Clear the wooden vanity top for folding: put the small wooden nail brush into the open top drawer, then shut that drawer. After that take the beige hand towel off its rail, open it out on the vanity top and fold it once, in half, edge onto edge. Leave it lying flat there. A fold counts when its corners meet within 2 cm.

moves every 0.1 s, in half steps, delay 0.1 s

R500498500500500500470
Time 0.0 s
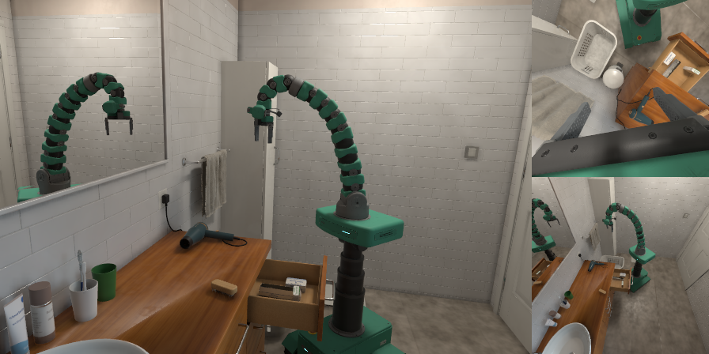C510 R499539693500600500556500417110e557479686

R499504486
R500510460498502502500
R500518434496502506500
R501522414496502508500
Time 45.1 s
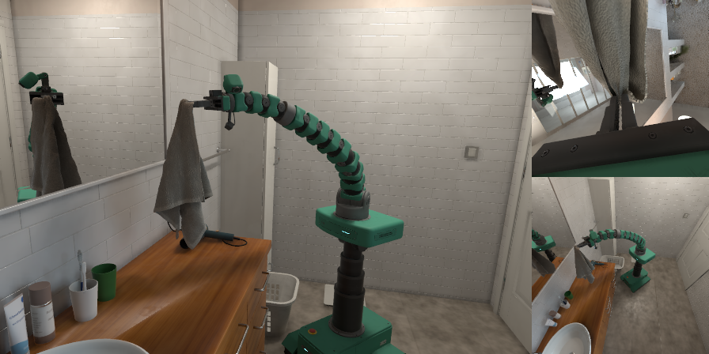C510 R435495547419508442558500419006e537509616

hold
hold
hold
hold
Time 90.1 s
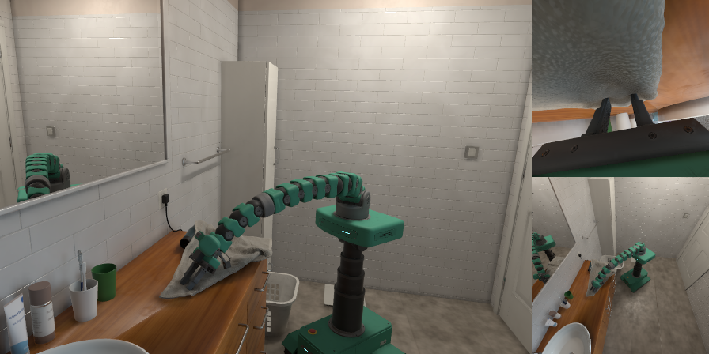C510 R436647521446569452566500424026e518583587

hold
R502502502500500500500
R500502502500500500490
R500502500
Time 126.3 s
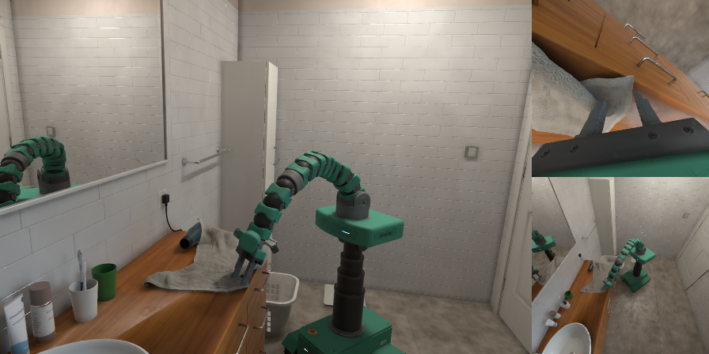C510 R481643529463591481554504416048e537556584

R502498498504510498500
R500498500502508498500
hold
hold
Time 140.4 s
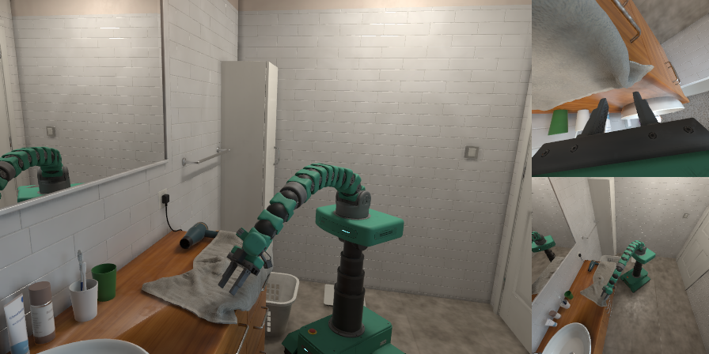C510 R474632495450571451571502430044e538566573

R494482604521490489500
R494482604521490487500
R492482605521490487500
R492482605521492489500
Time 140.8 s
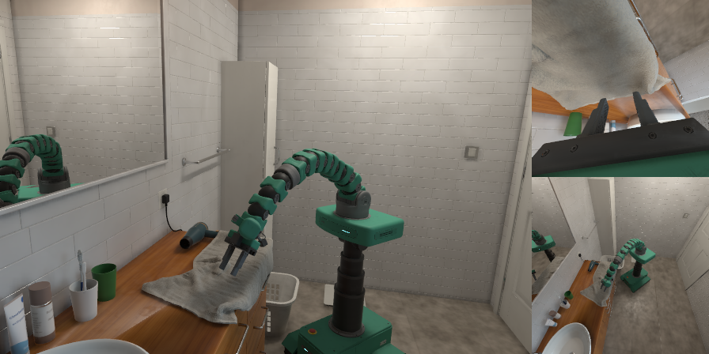C510 R472628521460582460577507437044e534547588

R492482605521492489500
R492482605521490487500
R494482606523490487500
R492484607521490489500
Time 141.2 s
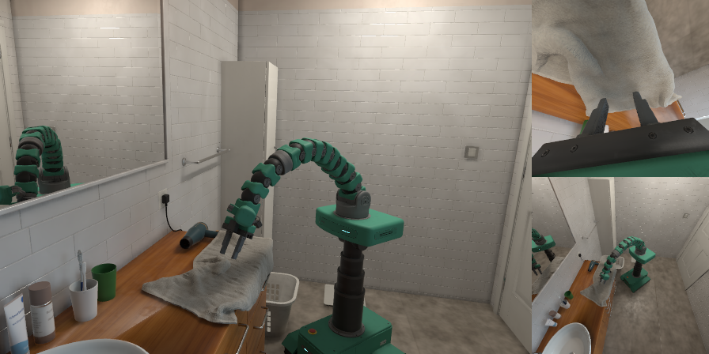C510 R470625541468590469581509443044e531539596

R490486607521490489500
R488484607519492489500
R490488607517490489500
R488492607516490491500
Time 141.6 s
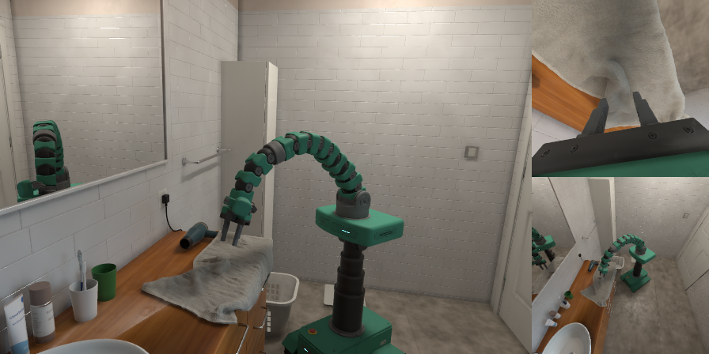C510 R468622566478596480587510451044e525530610

R486500609515490489500
R486502609513488489500
R484502607512488491500
R484504605512488491500
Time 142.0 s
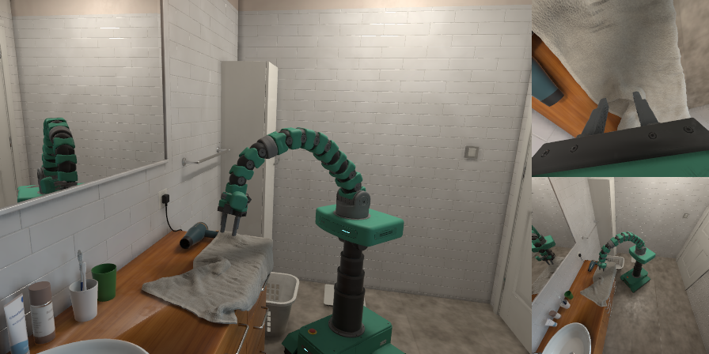C510 R466622589487598487591507460044e520527623

R482506605509488489500
R482506607507488490500
R482506607508488492500
R482506605510488491500
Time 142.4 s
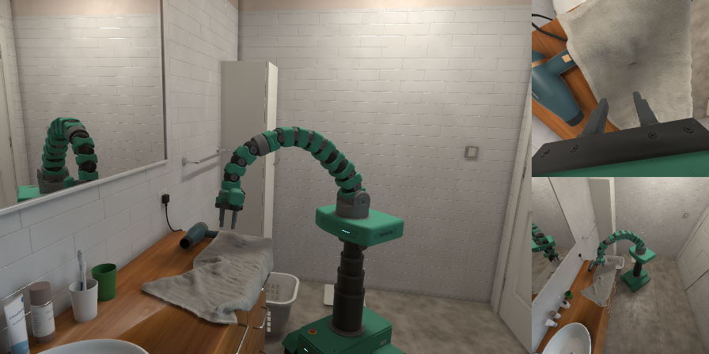C510 R462624612495600492595502469044e513528637

R482508605510488491500
R482508603508488492500
R483512601508490492500
R487520593508490492500
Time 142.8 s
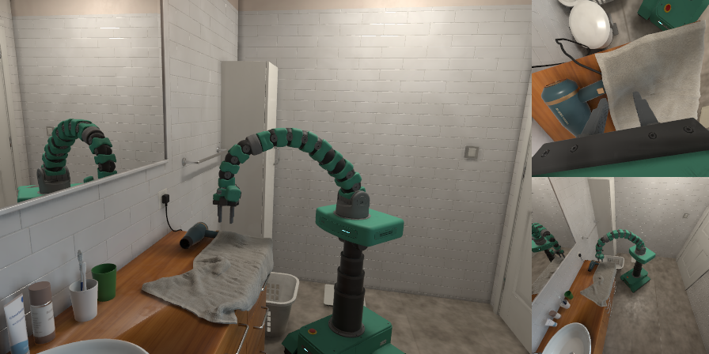C510 R458627634501600497597498477044e507530650

R490534569
R489542547504496498500
R492542529
R493538516
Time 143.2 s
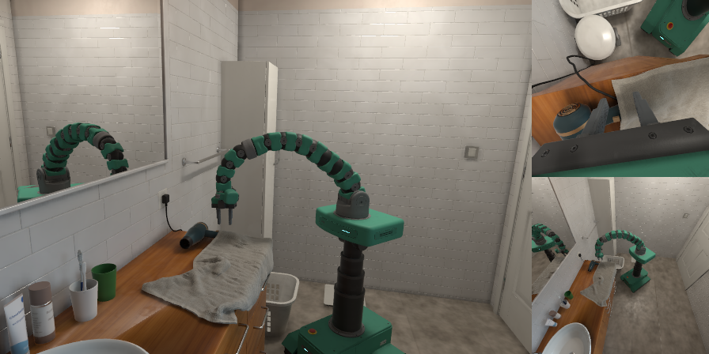C510 R456636646505600499598495481044e502537655

R498522506
hold
hold
hold
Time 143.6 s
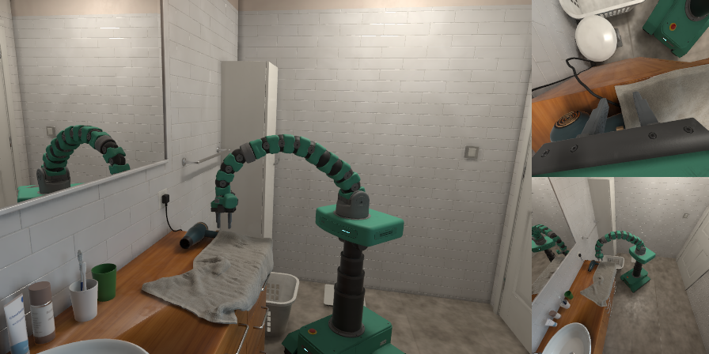C510 R455639646504600500598496481044e501539656

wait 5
R500498500498500500500
R502504500494500500500
R502508500492500502500
R502508500492502502500
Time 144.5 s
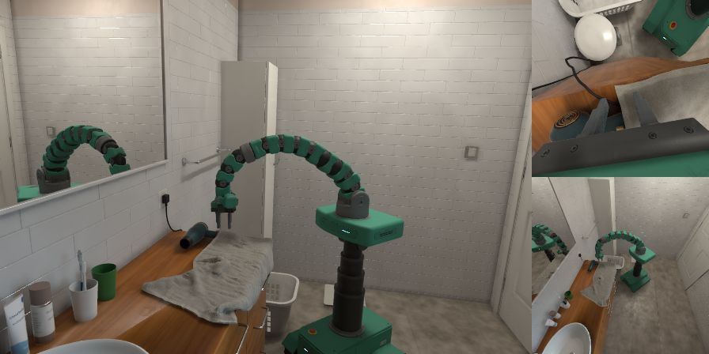C510 R455640646504600497598495481044e501539658

R502508500490502503500
R502508500490500503500
R502506502494500500500
R500506500496500500500
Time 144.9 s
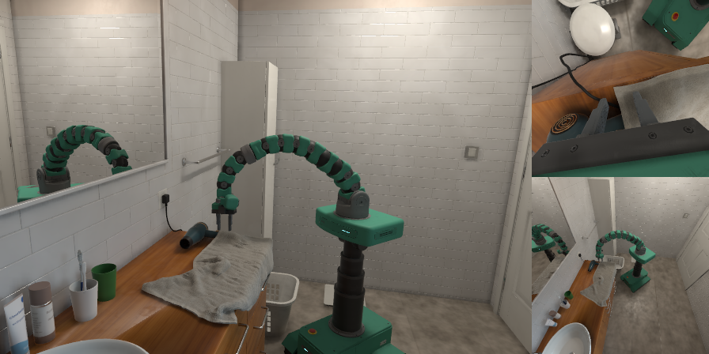C510 R456642646503600491598496481044e501540661

R500508502
R500508502
R500508502
R500506500
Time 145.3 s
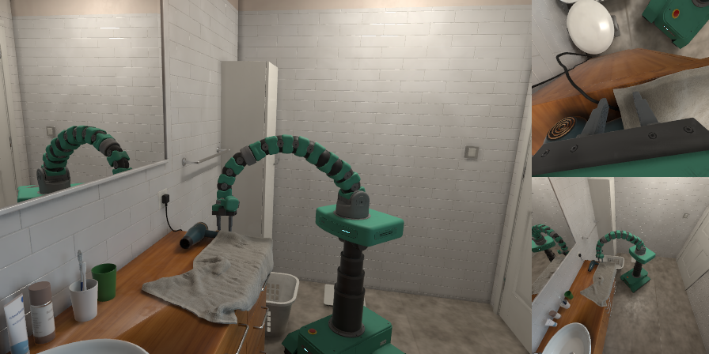C510 R456644646503599489598495481044e500542662

R500506500
R500508500
R500508502
R500506502
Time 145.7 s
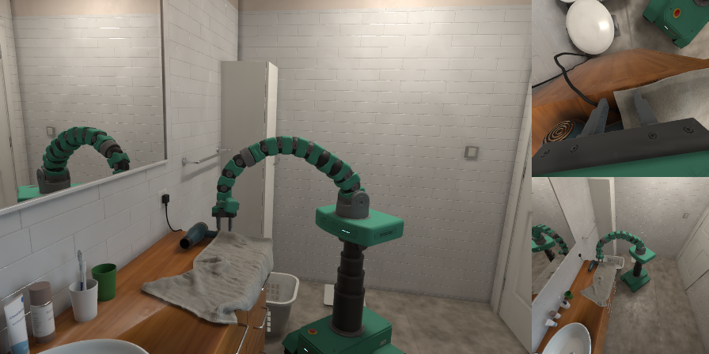C510 R455647646503599489598495481044e500544661

R500506500
R502508500
R502508500
R500496500
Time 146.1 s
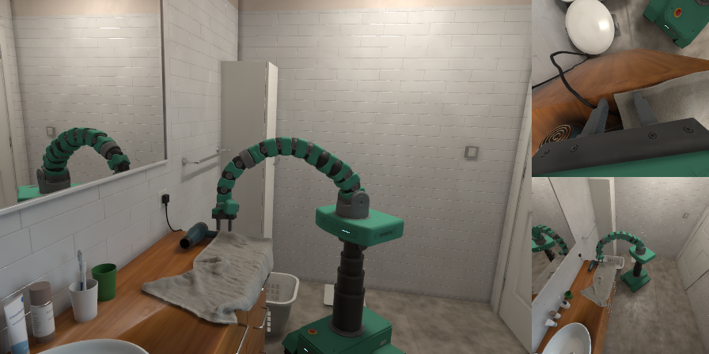C510 R455649646502599489598495481044e499545661

hold
hold
hold
hold
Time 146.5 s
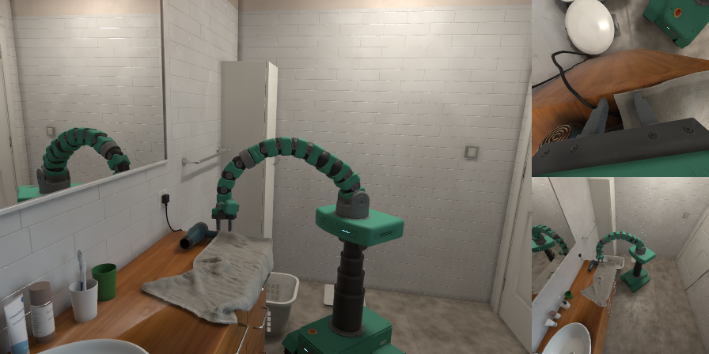C510 R455648646503599489598495481044e499545661

hold
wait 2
R502500502
hold
hold
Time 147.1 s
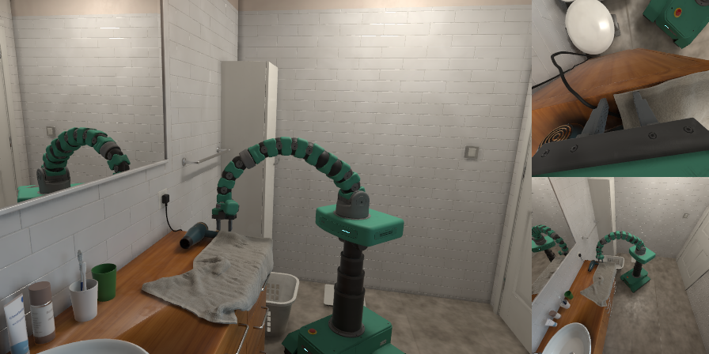C510 R455648646502599489598495481044e499545661

R500500500500500500460
R500500500500500500460
R500500500500500500460
R500500500500500500494
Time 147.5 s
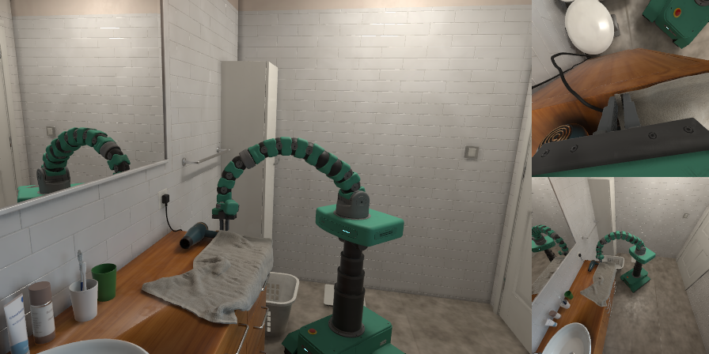C510 R456648646503599489598495481006e499545661

hold
hold
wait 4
R498480506504500504500
R495460510507500510500
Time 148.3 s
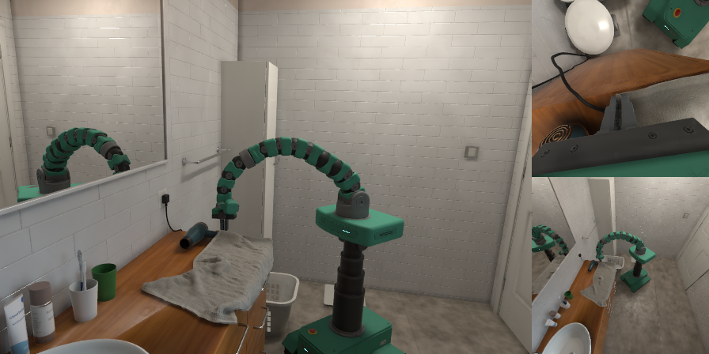C510 R455648646503599489598495481006e500543661

R493446512507500512500
R493442512507500510500
R489440515507502512500
R483442519507504512490
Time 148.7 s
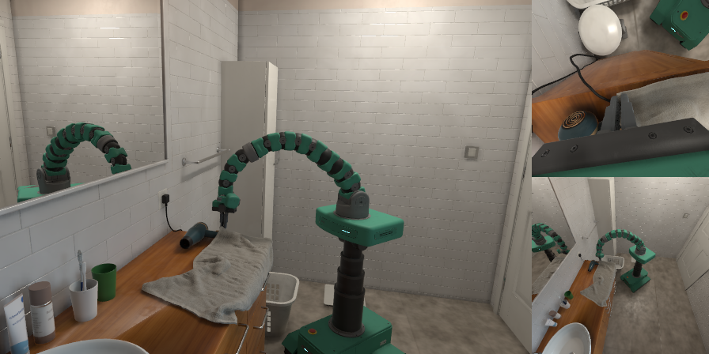C510 R454638648495600494598503481005e504536661

R473450525505508514500
R462454530503510516500
R456460532499512516500
R450468533497514518500
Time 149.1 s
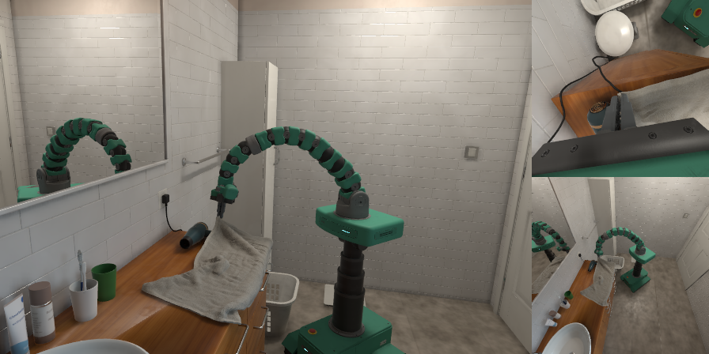C510 R448627654485599498596514476004e507529663

R448472535497516518500
R448474535497516518500
R448480535497516518500
R452488535497516516500
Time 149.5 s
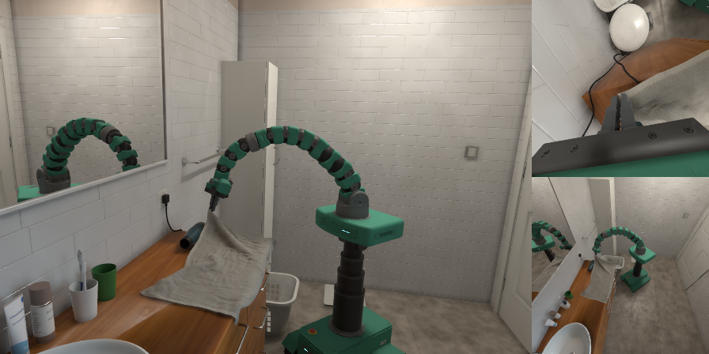C510 R435621662471596498589526463004e506529669

R458498532497514512500
R461506528497514510500
R463514526497514510500
R465516526496516508500
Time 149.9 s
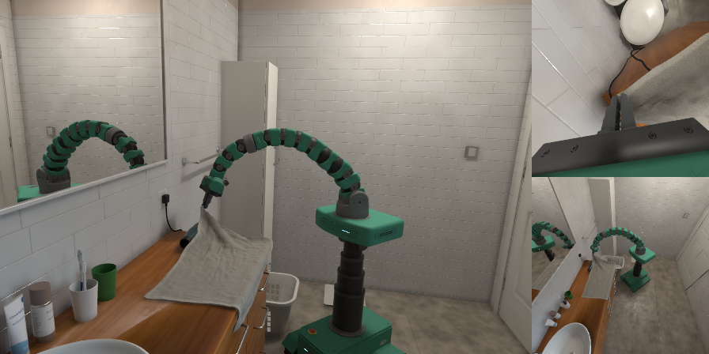C510 R426621668464593499583531454004e503532671

R469516526496514508500
R475514521496512506500
R487508513
R496502504500502502500
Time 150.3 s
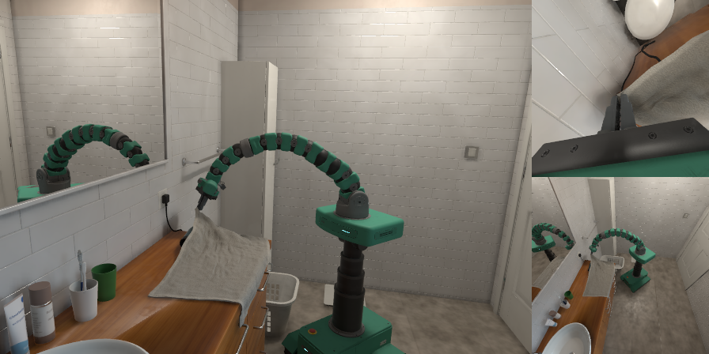C510 R419625673460592500576533445004e499538674

R502498500
hold
hold
hold
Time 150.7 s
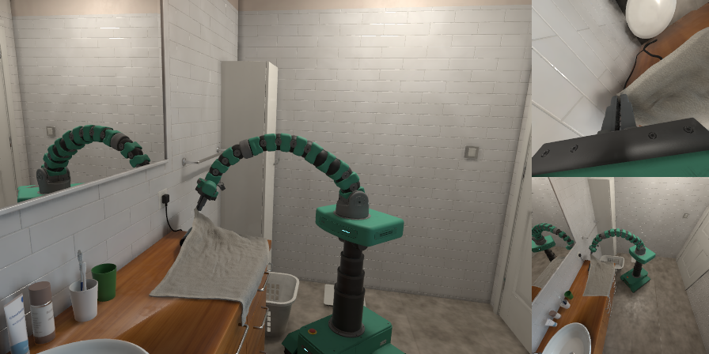C510 R419625673459591500576534444004e499538674

hold
hold
hold
hold
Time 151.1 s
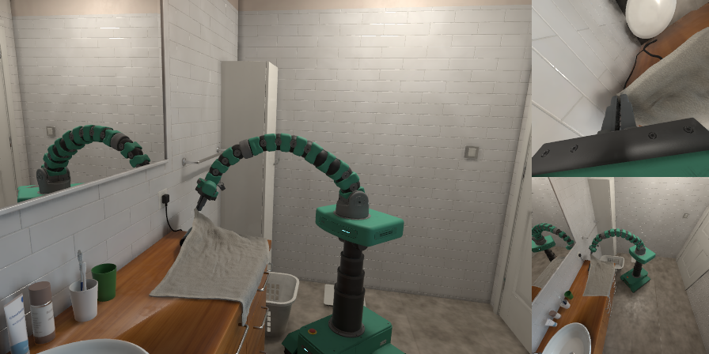C510 R419626673459591500576534444004e499538674

hold
hold
hold
hold
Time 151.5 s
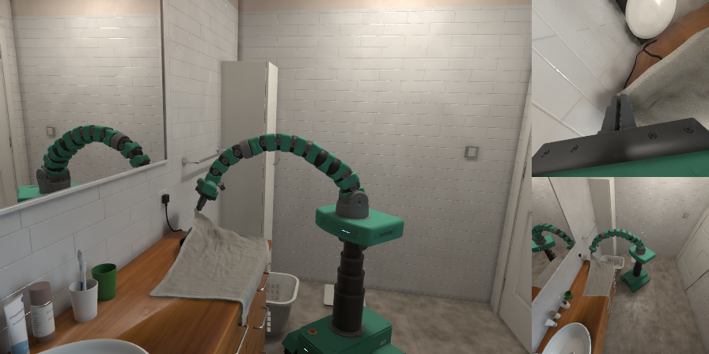C510 R419626673459591500576534444004e499538674

hold
hold
hold
hold
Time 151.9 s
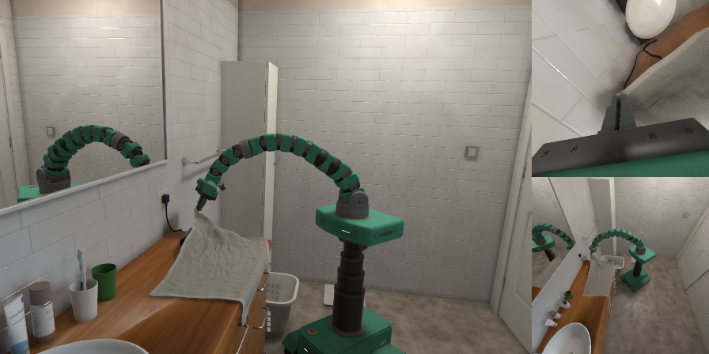C510 R419626673459591500576534444004e499538674

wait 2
R500508500
R500518498
R500520498
R502516498498500502526
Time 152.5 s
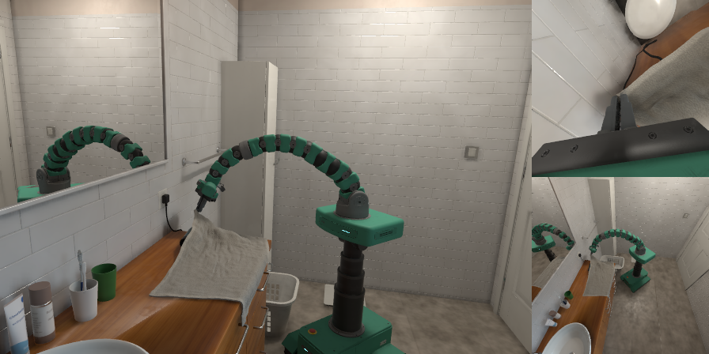C510 R419628673459591500576534444004e498540674

R502508500
R500500500500500500500
hold
R502492500500500500510
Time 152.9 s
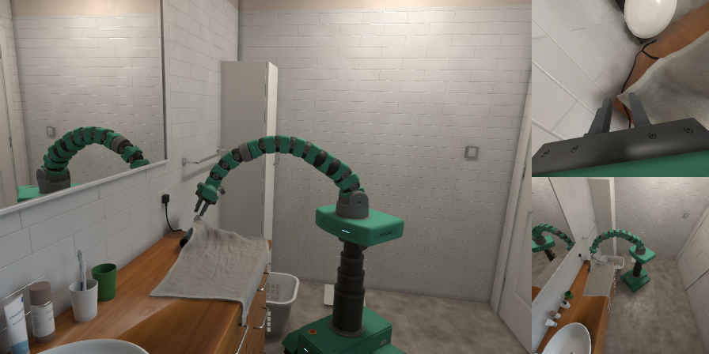C510 R418631673459591500576534444030e498542674

R508474498500502500500
R512454493498502500500
R513440487498502500500
R515436483496504500520
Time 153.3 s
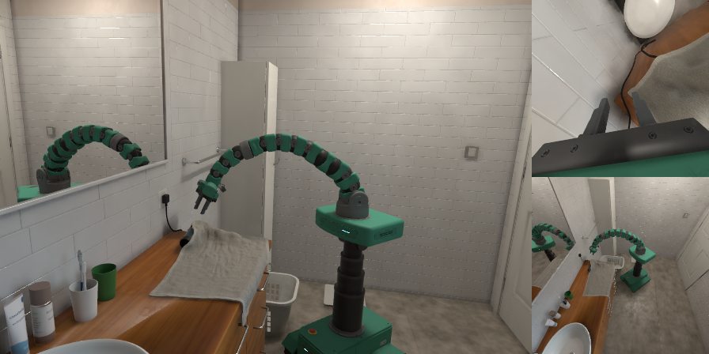C510 R420624672459591499575533443040e501535673

R518438469494504498500
R524448455492506496500
R526468428490508497500
R529484408488508495500
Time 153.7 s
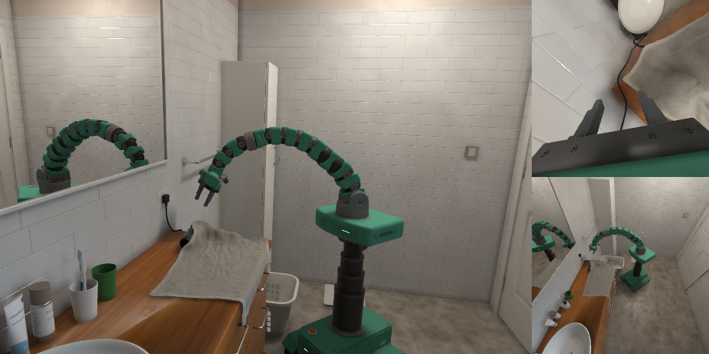C510 R425612663460591497573530438060e506527668

R530490398486508493500
R528492398486506495500
R528494396484506495500
R530494396484508495500
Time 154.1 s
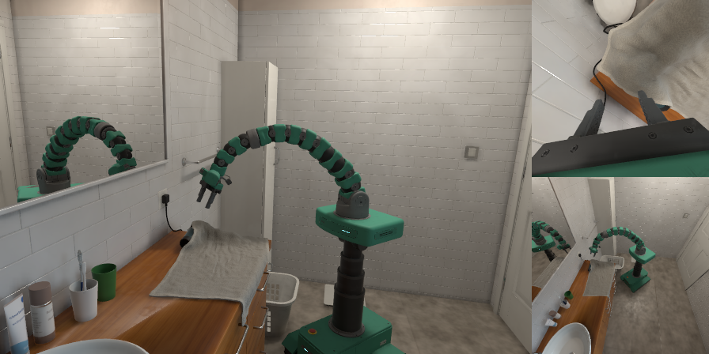C510 R431611641463592490570521432060e509525657

R530494398484508495500
R528496398484508495500
R527500398486506495500
R526504396486506497500
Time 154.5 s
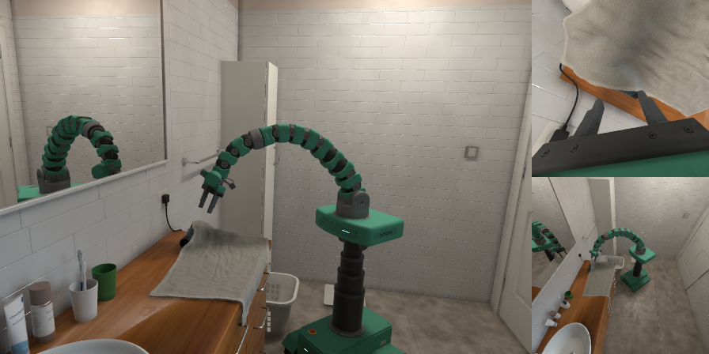C510 R437611618466592481566509425060e511525645

R524508397488504499500
R525510399490504501500
R525516399490504503500
R523520401490502503500
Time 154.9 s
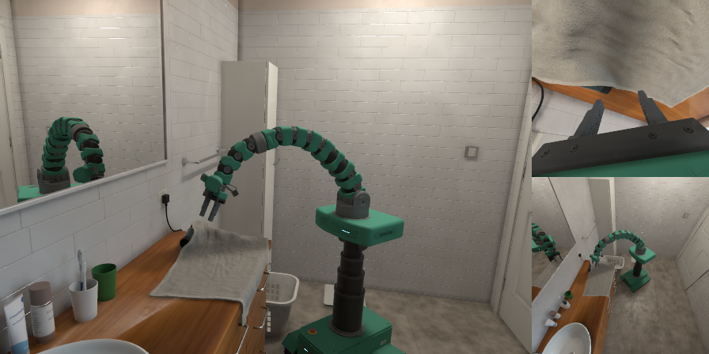C510 R441613598466591476563503423060e513527635

R519526401492500504500
R517530405492500506500
R519532403492500506500
R519532403494500506500
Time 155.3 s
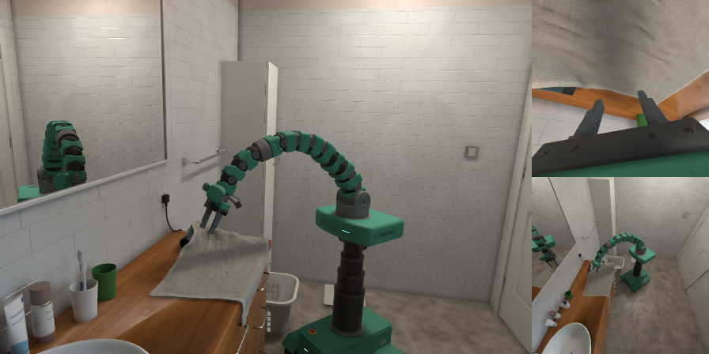C510 R445619576463588471562501422060e516533621

R517530403494500508500
R515532405492500508500
R515534409492500506500
R513536415494500506500
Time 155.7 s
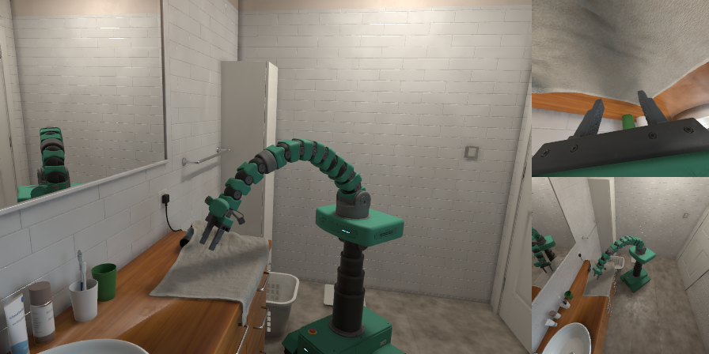C510 R449626555459585468562501421060e519542607

R507542438496500506500
R498550462
R493544482
R494542492
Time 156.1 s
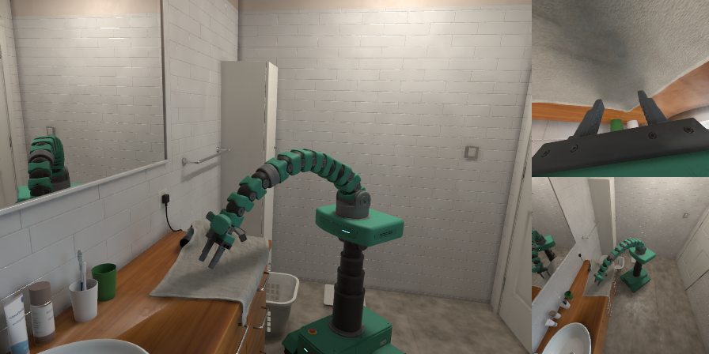C510 R450636540456583467561501421060e519554597

R496524498
hold
hold
hold
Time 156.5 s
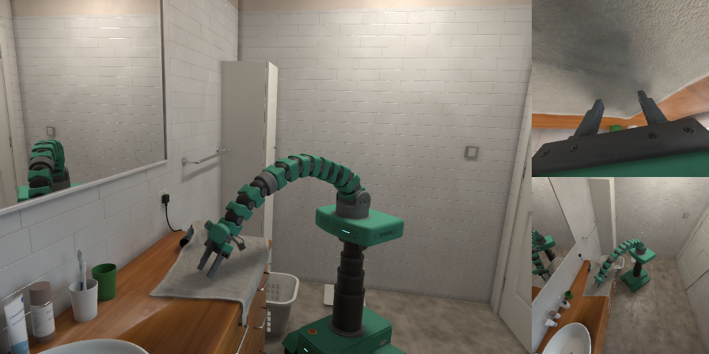C510 R449642539456583466561501421060e518559596

hold
hold
hold
R500496502
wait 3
R500500500
R502504500
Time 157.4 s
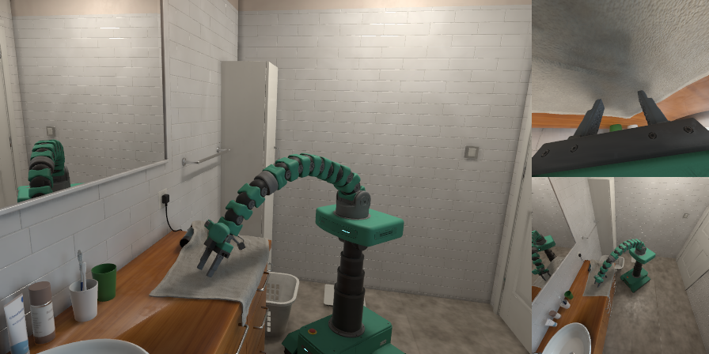C510 R449642539456583466561501421060e518559596

R502508502
R502506502
R500508502
R500508500
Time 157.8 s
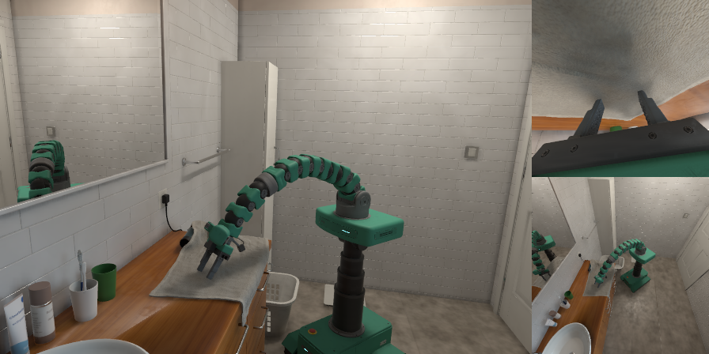C510 R449644539456583466562501421060e518560596

R500506500
R502506502
R502506502
R502508500
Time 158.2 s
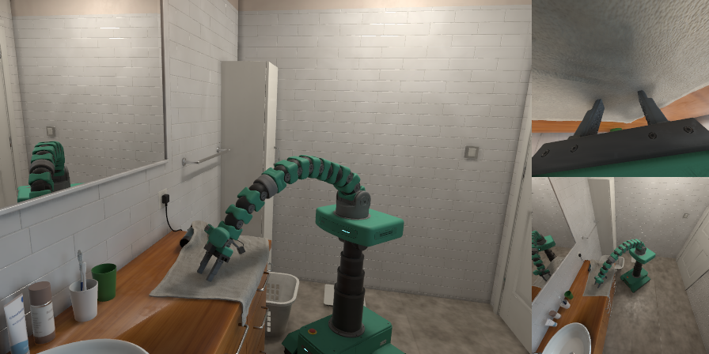C510 R449647539456583466562501421060e517562596

R502508500
R500496500
R500496500
hold
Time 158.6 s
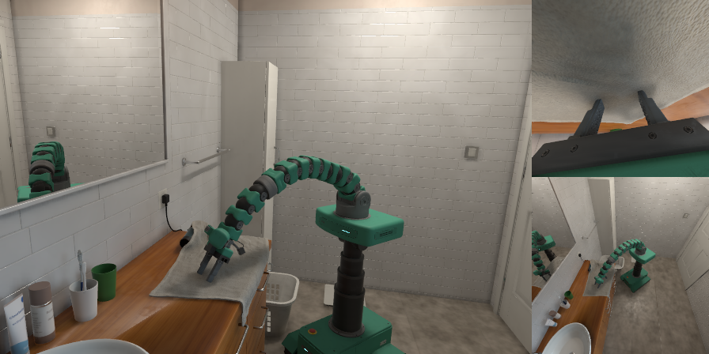C510 R449647539456583466562501421060e517563596

hold
R502498502
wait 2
R494498496498500502500
R481500487496500506500
R473500481494502508500
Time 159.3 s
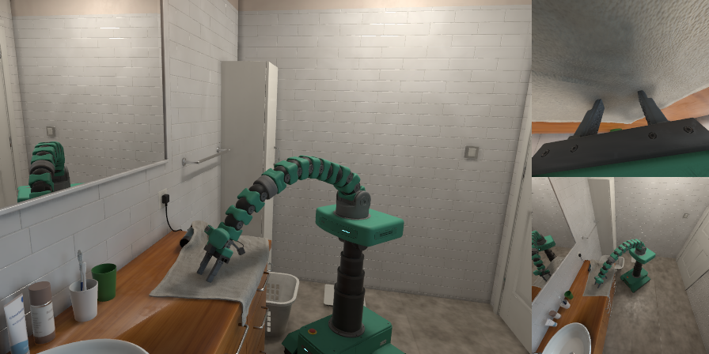C510 R449647539455582466562500421060e517563596

R471500480492500508500
R471500480493500510500
R469500480493500510500
R471500480493500510500
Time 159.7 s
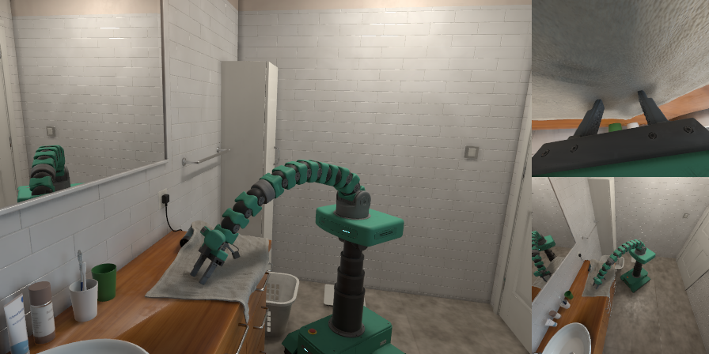C510 R443647535450578462561501421060e515568595

R469498482493500510500
R471498480492500508500
R469498480492500508500
R471498480493500510500
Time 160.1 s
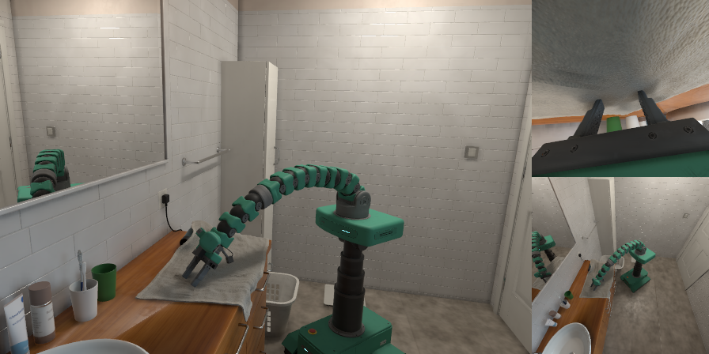C510 R436647530446573458561500421060e513575594

R473496477493500510500
R473496477493500510500
R473496479493500510500
R471494482493500510500
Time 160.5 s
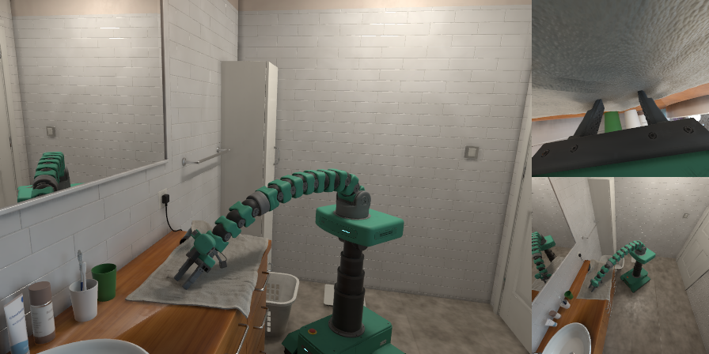C510 R429647525440566454561500421060e511585593

R473496483492500508500
R479492487494500508500
hold
R498494498498500502500
